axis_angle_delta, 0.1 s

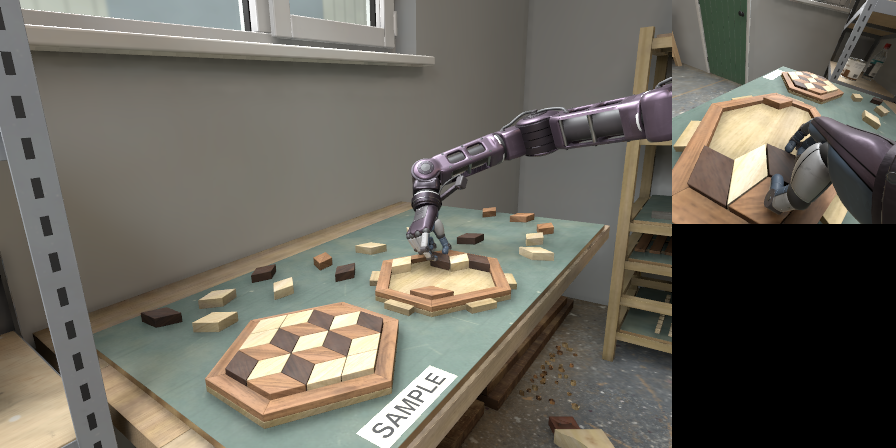R 492 -221 38, -38 24 -89, 51 86 1, 20, tips 14 16 91, 14 61 92, 5 37 56, -8 35 49, -18 35 45. Base. Camera 536 667 359, 18 -95 -26, -98 -18 -5

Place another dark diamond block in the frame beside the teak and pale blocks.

position: 0.0 -0.1 -0.1; rotation: -0.76 0.65 0.05 0.1; gripper: 0.5; thumb: 0.0 0.2 0.0; index: 0.1 -0.3 -0.1; middle: 0.0 0.0 0.0; ring: 0.0 0.0 0.0; little: 0.0 0.0 0.0
base: 0.0 0.0 0.0
